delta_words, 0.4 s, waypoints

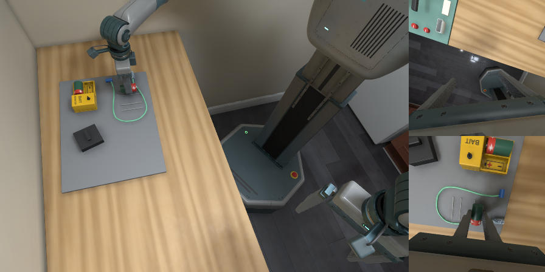R -205 829 646, 0 100 -1, -25 1 97, 32. L 334 571 87, 0 100 0, -70 0 71, 128. Base. Camera 1739, 10 88 47, 99 -11 0

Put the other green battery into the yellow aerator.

R left 40 up 50 near 3 tipnear 4 cw 25 tipleft 2 close 32 L right 0 tipaway 0 B500500500
